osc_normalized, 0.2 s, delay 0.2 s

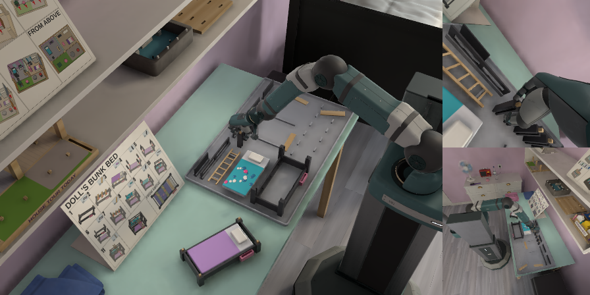R -56 -646 73, -17 -1 -99, 4 -100 0, 19, tips 15 23 124, 15 70 125, 6 44 75. Base. Camera 1102 17 1508, -55 -36 -75, -54 84 -1

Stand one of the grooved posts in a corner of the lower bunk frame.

[0.000, 0.000, 0.000, 0.000, 0.000, 0.000, 0.74, -0.001, 0.031, 0.000, 0.001, -0.021, 0.000, 0.000, 0.000, 0.000, 0.000, 0.000, 0.000]
